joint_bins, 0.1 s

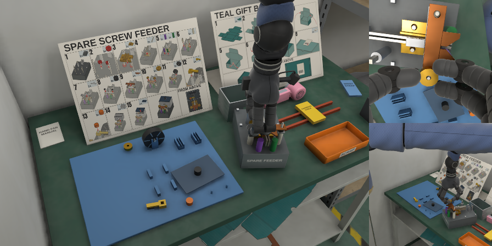R joints 85 59 -112 117 -68 -14 5, 586 -368 136, -1 0 -100, -77 64 1, 15, tips 0 -24 159, 15 12 160, -15 16 160. Torso joints 898. Base. Camera 268 198 734, 52 -51 -69, -69 -72 0

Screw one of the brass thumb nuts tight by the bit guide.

128 128 128 128 128 128 128 0 128 135 123 128 123 124 128 122 125 128 128 128 128
